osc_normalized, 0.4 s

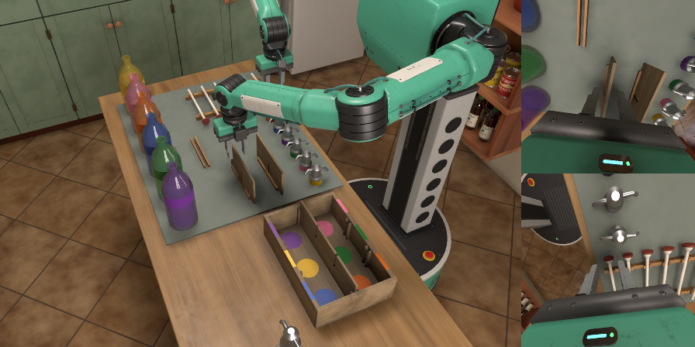R 392 -223 96, 0 -1 -100, 100 -3 0, 37. L 625 20 104, -1 0 -100, -100 2 1, 34. Base. Camera 979 984 1055, -28 -64 -71, -91 42 -2

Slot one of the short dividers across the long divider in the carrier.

[0.000, 0.000, 0.000, 0.000, 0.000, 0.000, 0.33, 0.000, 0.001, -0.151, 0.000, 0.000, 0.000, 0.38, 0.000, 0.000, 0.000]
